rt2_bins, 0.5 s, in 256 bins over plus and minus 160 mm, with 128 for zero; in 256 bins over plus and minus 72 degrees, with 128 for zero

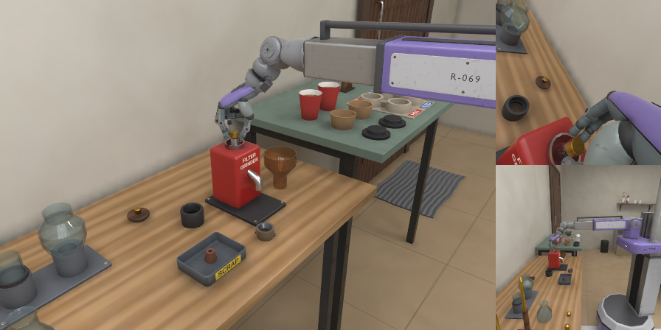R 761 -101 210, -1 -2 -100, 95 32 -1, 27, tips 15 27 122, 23 69 122, 6 68 123, -9 32 78, -18 32 69. Base. Camera 241 734 620, 45 -77 -46, -87 -49 -3

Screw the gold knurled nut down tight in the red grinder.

0 129 128 129 128 128 234 182 128 128 128 128 128 128 128 128 128 128 128 128 128 128 129 128 128 128
